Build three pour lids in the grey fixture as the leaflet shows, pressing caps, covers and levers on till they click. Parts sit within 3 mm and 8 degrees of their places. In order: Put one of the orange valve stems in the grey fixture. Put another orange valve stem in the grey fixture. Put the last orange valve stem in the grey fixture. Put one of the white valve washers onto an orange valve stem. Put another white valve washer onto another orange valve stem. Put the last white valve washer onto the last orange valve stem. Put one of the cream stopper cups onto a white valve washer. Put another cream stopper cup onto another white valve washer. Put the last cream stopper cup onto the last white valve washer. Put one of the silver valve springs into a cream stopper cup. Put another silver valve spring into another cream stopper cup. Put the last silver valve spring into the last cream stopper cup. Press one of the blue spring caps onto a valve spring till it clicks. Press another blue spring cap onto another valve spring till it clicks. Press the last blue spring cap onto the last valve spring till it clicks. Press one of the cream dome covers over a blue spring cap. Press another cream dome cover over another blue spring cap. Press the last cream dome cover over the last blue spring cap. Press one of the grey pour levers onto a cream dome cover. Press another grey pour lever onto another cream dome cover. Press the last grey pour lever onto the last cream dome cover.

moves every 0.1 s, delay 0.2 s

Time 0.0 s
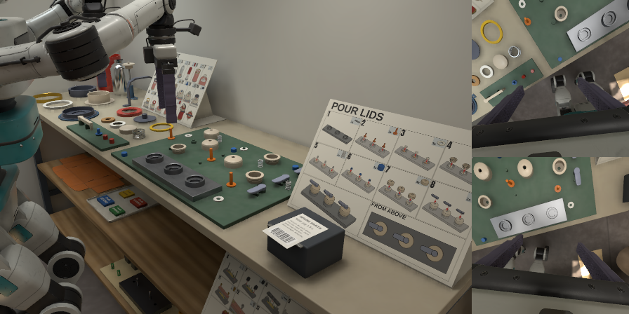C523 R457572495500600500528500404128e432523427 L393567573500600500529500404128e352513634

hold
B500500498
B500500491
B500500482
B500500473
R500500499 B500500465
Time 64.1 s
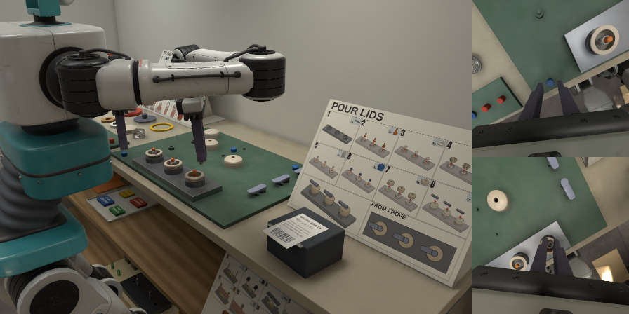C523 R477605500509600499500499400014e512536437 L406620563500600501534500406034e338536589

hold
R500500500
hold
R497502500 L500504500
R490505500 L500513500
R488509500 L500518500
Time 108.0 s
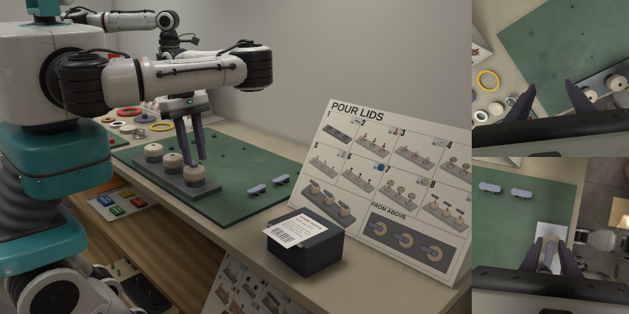C523 R474606499517597482426500433037e508535451 L448588582500600500535500406070e373524589

R538507508500475500500
R536508507500474500500
R534508506500473500500
R533508506500473499500
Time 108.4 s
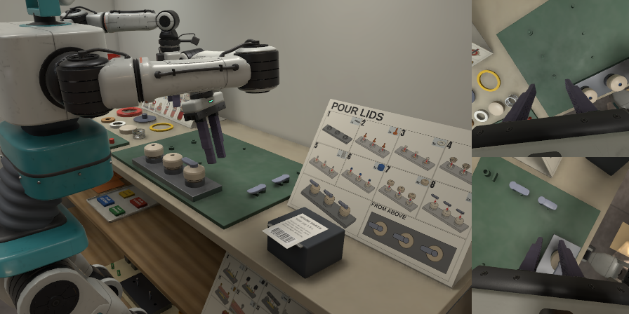C523 R489607502521597488452500412037e510534444 L448588582500600500535500406070e373524589

R533508507501474499500
R533508507501474500500
R533508506500474500500
R534508506500474500500
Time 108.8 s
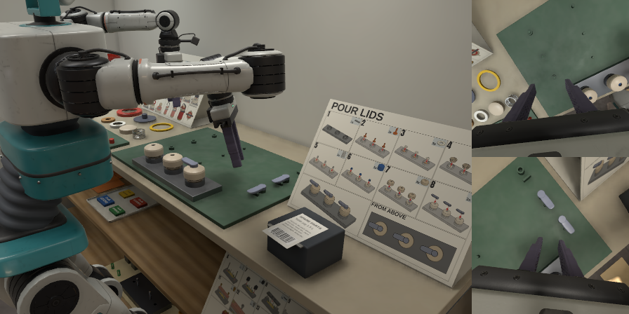C523 R504611505524597497490500401037e512535436 L448588582500600500535500406070e373524589

R534508507500474500500
R535508507500474499500
R536508507501475499500
R534508507501476500500
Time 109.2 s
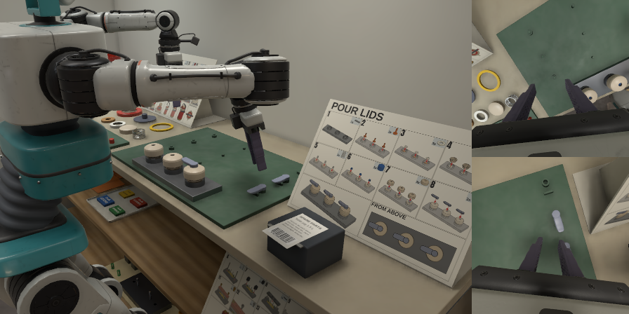C523 R519614507523597506529500404037e513537429 L448588582500600500535500406070e373524589

R529506506500481500500
R522505505500487499500
R513503503500492499500
R505501501
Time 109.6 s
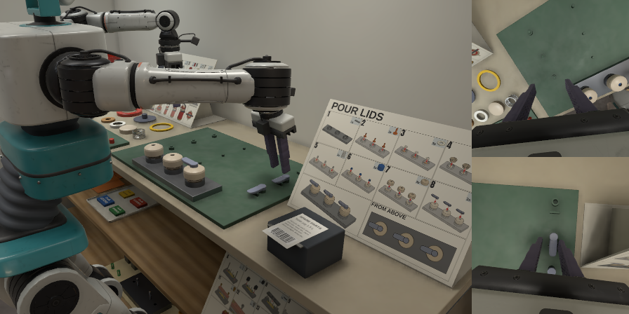C523 R534618510519597514559500419037e513539427 L448588582500600500535500406070e373524589

hold
R500500500
hold
R500504500
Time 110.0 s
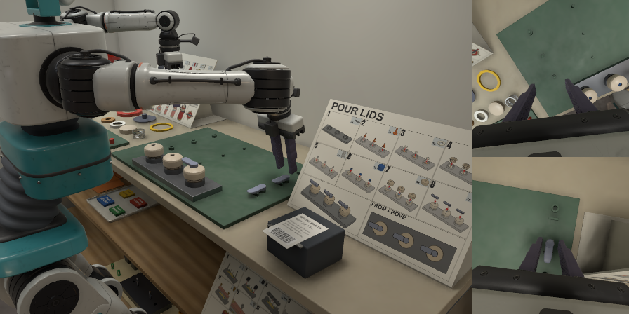C523 R537618511518597515565500424037e513540427 L448588582500600500535500406070e373524589

R500510500
R500514500e500502503
R501513501501501500500
R501509501
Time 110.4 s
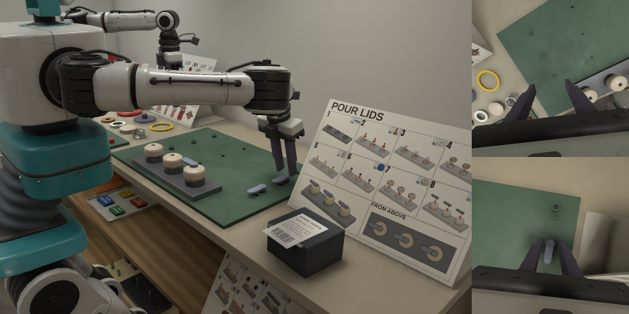C523 R537621511518597515565500424037e513541428 L448588582500600500535500406070e373524589

R500504500
hold
hold
hold
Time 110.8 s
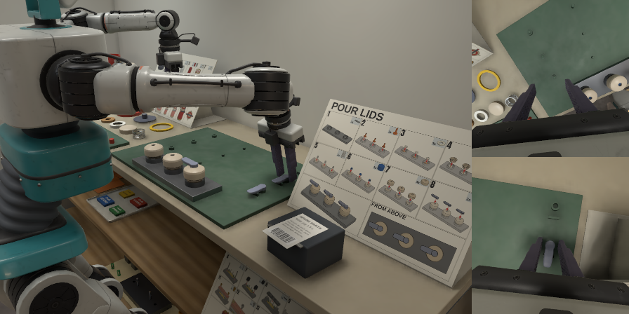C523 R537625511518597516564500423037e513541428 L448588582500600500535500406070e373525589

R500500500500500500474
hold
hold
hold
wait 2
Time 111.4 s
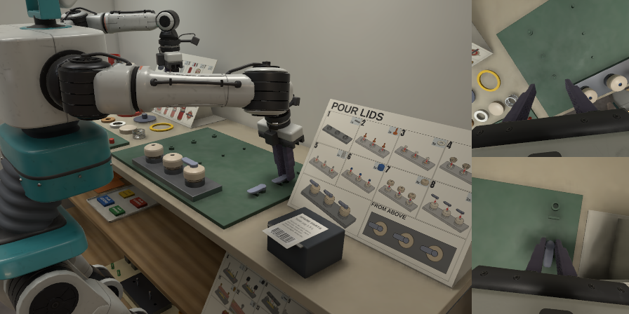C523 R537625511519597516564500423022e513541428 L448588582500600500535500406070e374525589

R500495500
R500487500
R493480500500504500500
R481477501500512500500
R469479502499519500500
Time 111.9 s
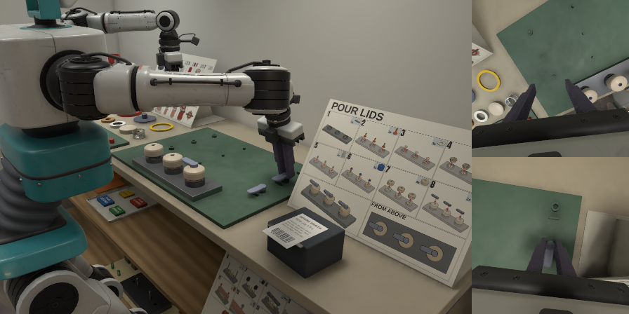C523 R537622511519597516564500423021e513540428 L448588582500600500535500406070e374525589

R458485502499523500500
R452490503500526500500
R452493502500527501500
R454494502500527501500
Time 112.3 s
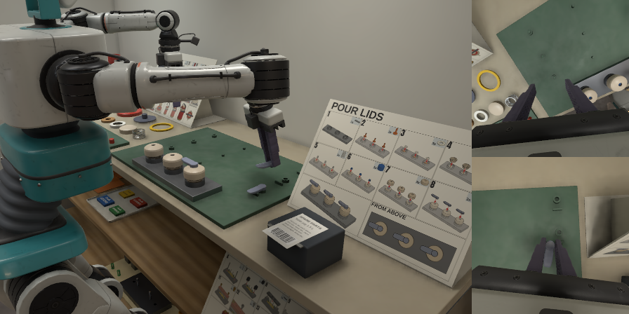C523 R524613512522597511543500410021e513536430 L448588582500600500535500406070e374525589

R455494502500528501500
R455494503500528501500
R456495503499527501500
R456495502499527501500
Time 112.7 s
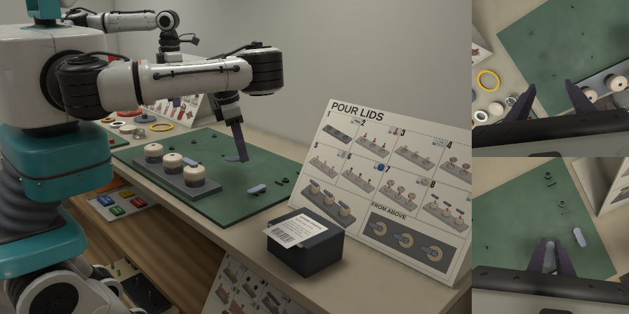C523 R504610513525597501503501400021e511534441 L448588582500600500535500406070e374525589

R455494502500528500500e486495531
R454494502500528500500e485496530
R452494503500527500500
R454494503500525500500
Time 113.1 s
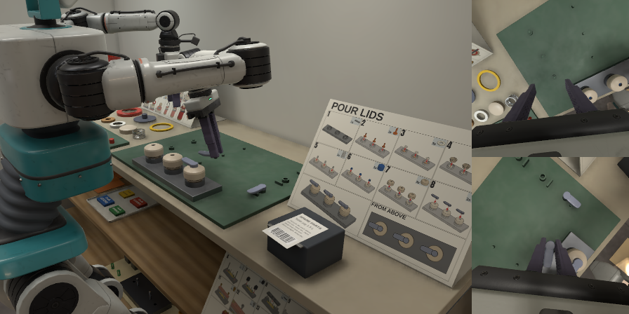C523 R484608514523597491462500407021e506533455 L448588582500600500535500406070e374525589

R458495502500522500500
R466496502500517501500
R476497501500511501500
R485498501501506501500
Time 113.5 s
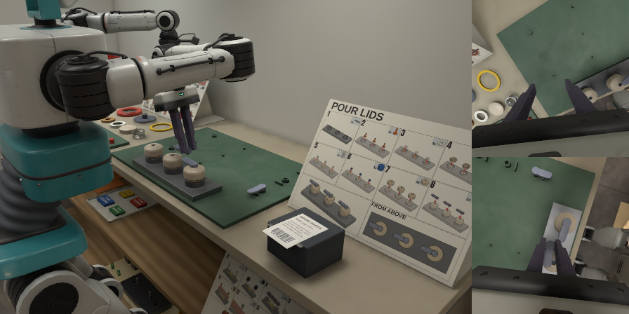C523 R467605515519597484434500425021e498533468 L448588582500600500535500406070e374525589

hold
R499500500500501500500
hold
hold
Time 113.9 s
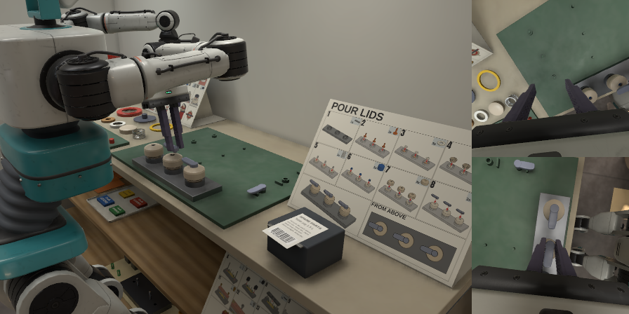C523 R457604516516597482423500436021e495533471 L448588582500600500535500406070e374525589

R497501505
R493502509
R493507509
R495511507
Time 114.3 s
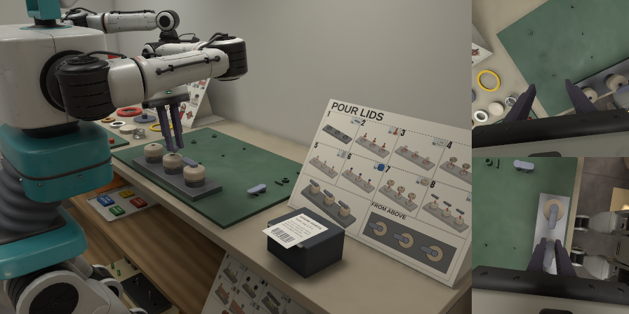C523 R457604517516597481423500436021e495534472 L448588582500600500535500406070e373525589

R498511504
R499509501
R500505500
hold
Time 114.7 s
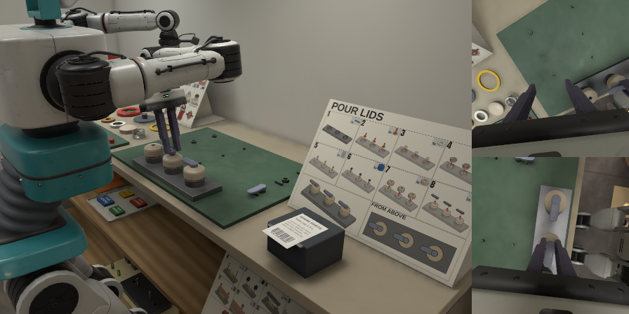C523 R455608520516597481423500436021e492536475 L448588582500600500535500406070e374525589

hold
R500507500
R500512500
R500512499
R500511499
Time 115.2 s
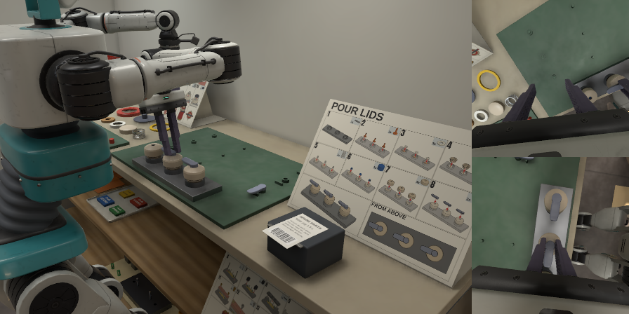C523 R455609520516597481423501436021e492536475 L448588581500600500535500406070e374525589

R500506499
R500501499
R500500499
hold
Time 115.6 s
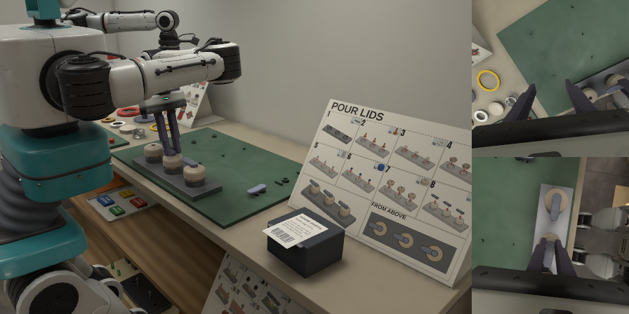C523 R455610520516597481423501436021e492536476 L448588582500600500535500406070e374525589

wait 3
R500501500
hold
hold
R500501500500501500516
hold
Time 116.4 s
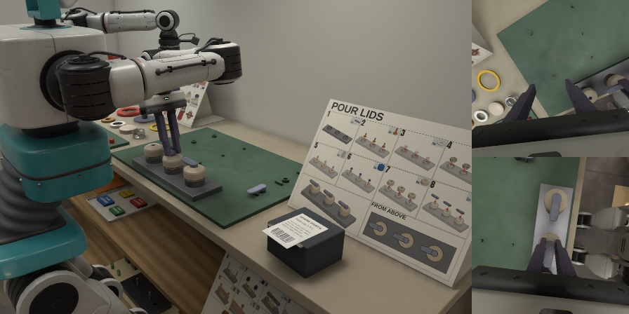C523 R455609520516597481423500436021e492536475 L448588582500600500535500406070e373525589

hold
hold
R500496500
R501488500
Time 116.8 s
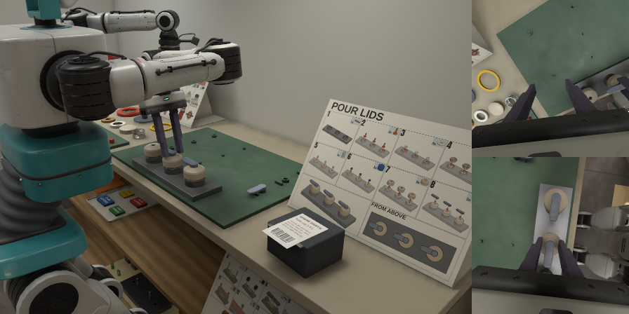C523 R455610520516597481422500437037e492536475 L448588582500600500535500406070e374525589

R508482498501495501500
R519482493501487501500
R529489488502480502500
R536499486502476503500
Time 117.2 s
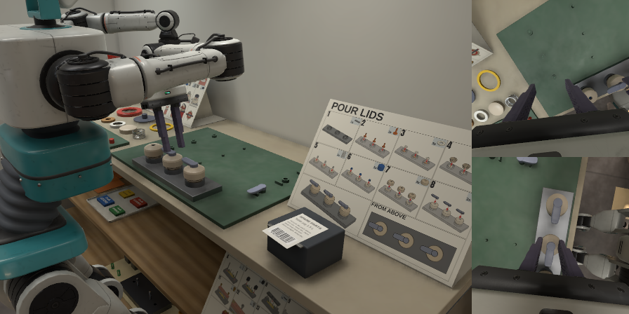C523 R457604519516597483426500433037e493534474 L448588582500600500535500406070e373525589

R539505485502474503500
R537508485502473504500
R535509486501473504500
R535509487500473503500
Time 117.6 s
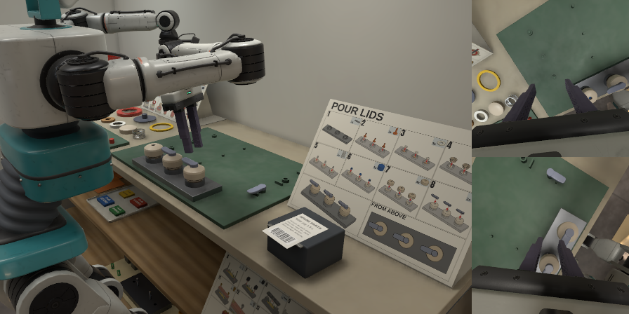C523 R473604513516598493455501411037e504533459 L448588582500600500535500406070e373525589

R535509487500473503500
R534508487500473504500
R534508486500473504500
R535508487499474504500
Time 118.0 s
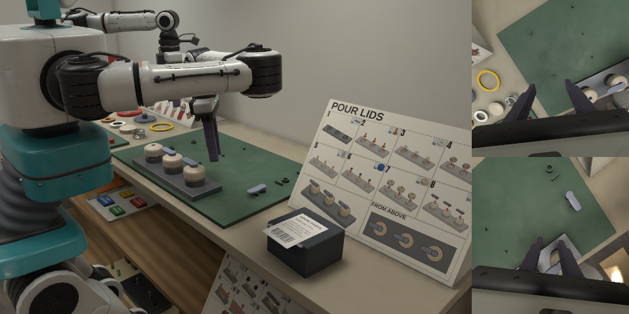C523 R488608507512599500495500400037e511536441 L448588582500600500535500406070e373525589

R536509487499474504500
R537509486499473504500
R536510486498474503500
R533512487498477502500
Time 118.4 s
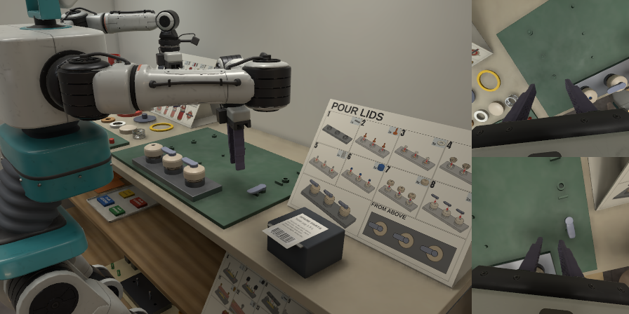C523 R503612500505600502534500406037e513538427 L448588582500600500535500406070e373525589

R527513490498482501500
R518512493499487501500
R509509496499492500500
R504504499
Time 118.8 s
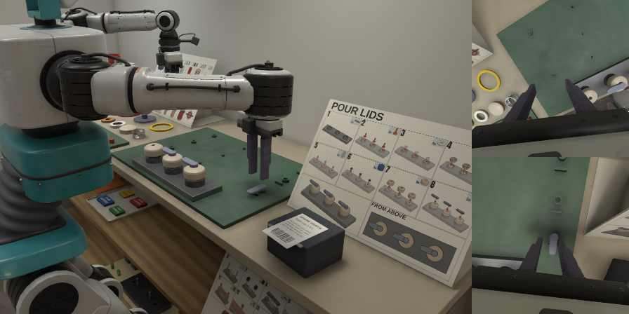C523 R515616496500600500560500420037e513541421 L448588582500600500535500406070e373525589

hold
R500500500500500500500
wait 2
R500507500
R500514500500501500500
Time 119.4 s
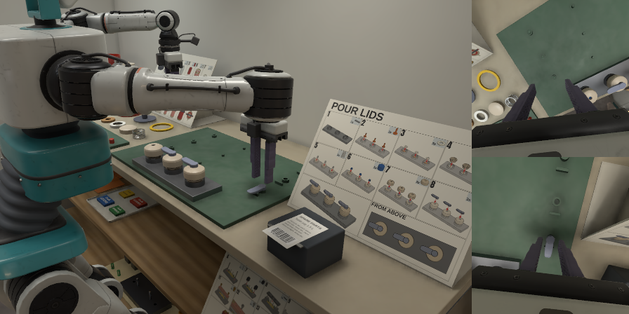C523 R518619495500600500565500424037e513542420 L448588582500600500535500406070e373525589

R500517500
R500514501
R500508501
hold
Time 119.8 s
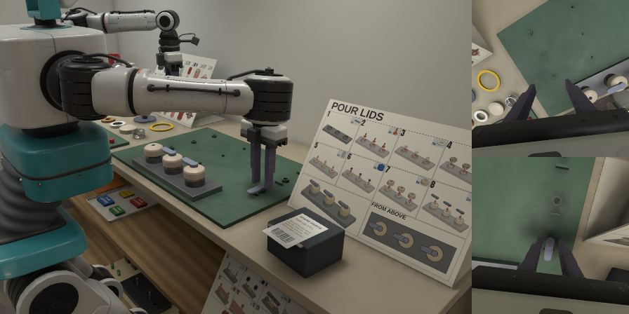C523 R518623495500600500565500424037e513544421 L448588582500600500535500406070e374525589

hold
hold
R500500500501500500474
hold
hold
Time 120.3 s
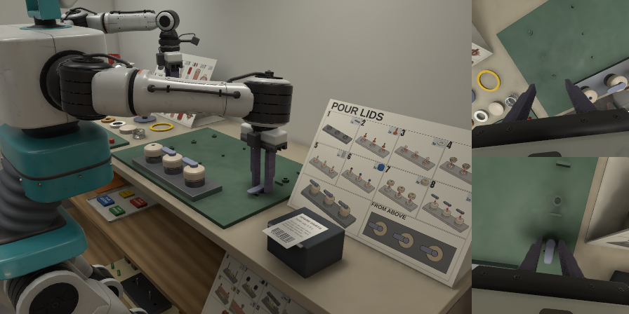C523 R518625495500600500565500424037e513545421 L448588582500600500535500406070e374525589

hold
hold
hold
R500495500
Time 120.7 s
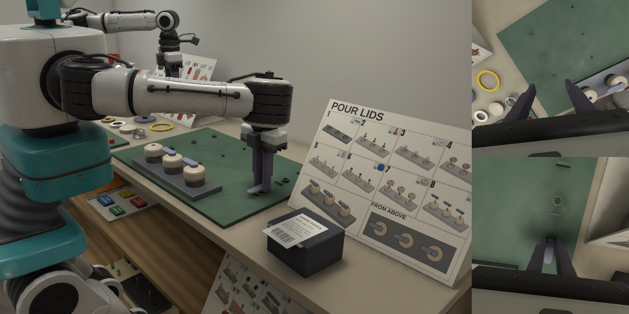C523 R518625495500600500565500424022e513545421 L448588582500600500535500406070e374525589

R500488500e501490501
R497479502500504500500e500488501
R490472505499509500500e501489503
R480472510499515500500e500487509
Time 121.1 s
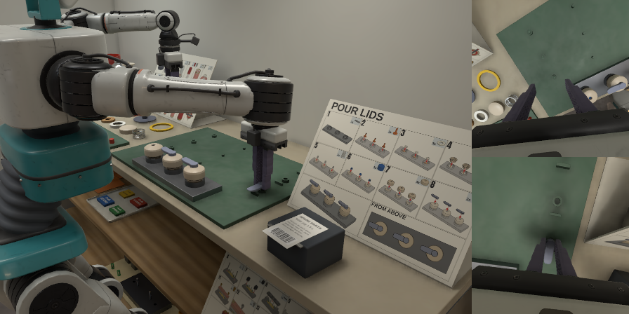C523 R518623495500600501565500424021e513543421 L448588582500600500535500406070e374525589

R468479516499519500500
R461483522500521500500
R456491522500523501500
R456493523500525501500
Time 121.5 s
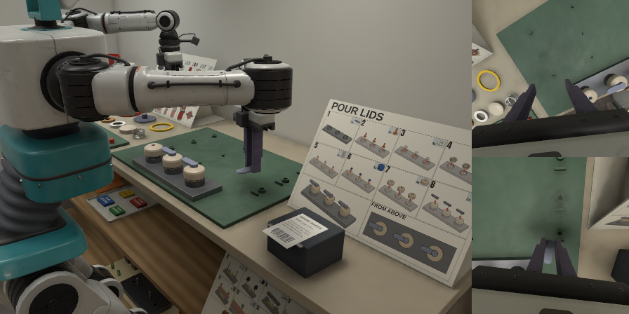C523 R512613498501600500551500414021e513538425 L448588582500600500535500406070e374525589

R456494524500525501500
R456494524500526501500
R456495523501527501500
R456494523501526500500
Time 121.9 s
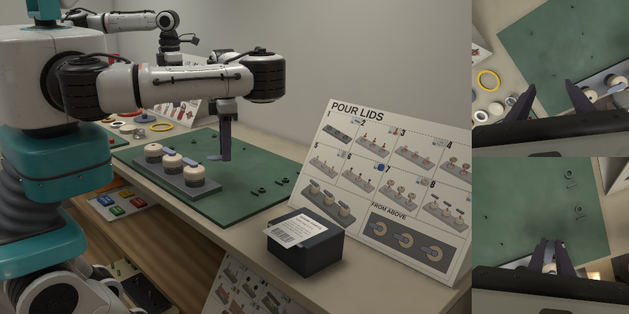C523 R491608510500600499513499401021e511537438 L448588582500600500535500406070e374525589

R456494524500526500500
R456494524500526501500
R457494523501526501500
R457494523501525500500
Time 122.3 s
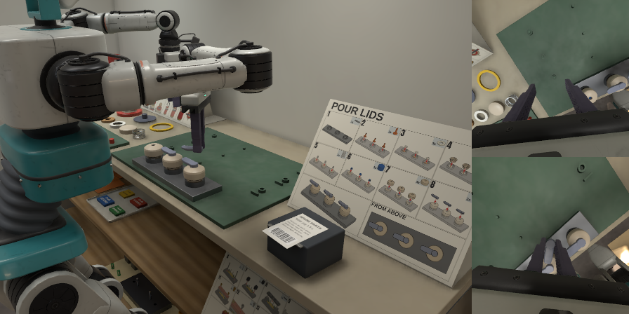C523 R471606520500600500473500404021e506536454 L448588582500600500535500406070e374525589

R456495523500523500500
R459496522500520500500
R464498519501517501500
R473502515501513501500
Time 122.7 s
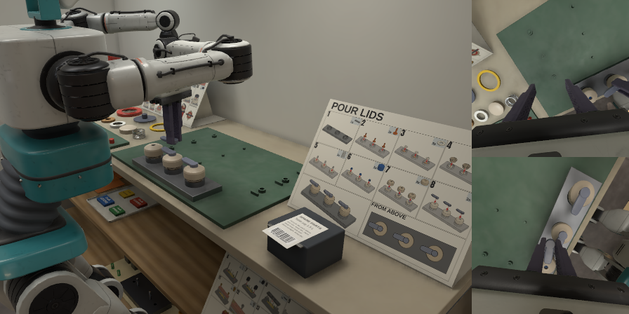C523 R452603531500600499440500420021e496534470 L448588582500600500535500406070e374525589

R482506510501509500500
R490507506501506500500
hold
hold
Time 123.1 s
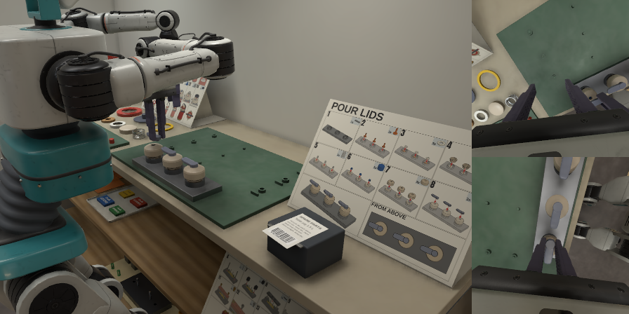C523 R440604538500600500425500434021e488534480 L448588582500600500535500406070e374525589

hold
hold
R496501504
R493502508
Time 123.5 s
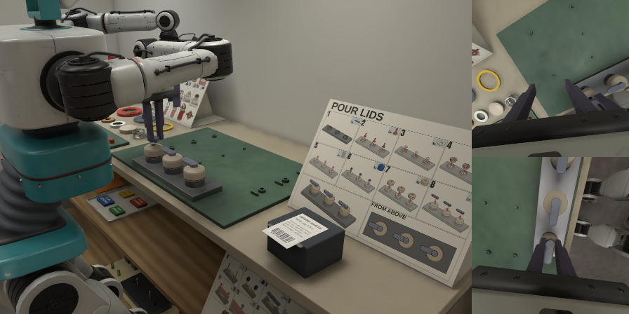C523 R439605538500600501423500436021e487535480 L448588582500600500535500406070e374525589

R493507509
R495511507500501500500
R497511503
R499509501500500500500
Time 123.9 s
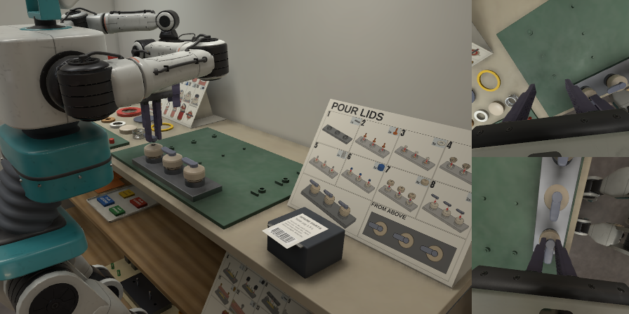C523 R437606541500600500423500436021e484536482 L448588582500600500535500406070e374525589

R500506500
hold
hold
R500507500
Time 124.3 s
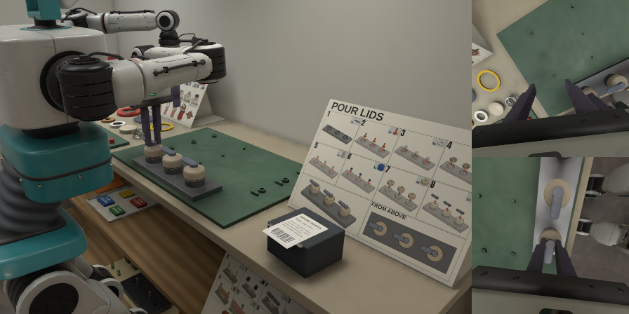C523 R436610542500600500423500436021e483538483 L448588582500600500535500406070e374525589

R500511500
R500512500
R500510499
R500506499
R500501499
